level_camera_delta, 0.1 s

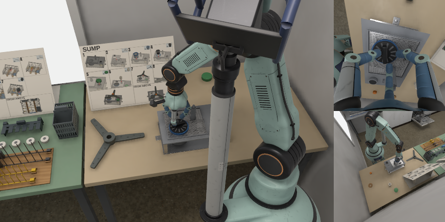R 14 937 822, 0 100 -1, 16 1 99, 37, tips 0 -30 145, 22 13 145, -21 12 145. Base. Camera 1066, -2 74 68, 100 2 0

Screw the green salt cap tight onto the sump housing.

R505467513500491500528t500489501i513507501m486508501 B500500500
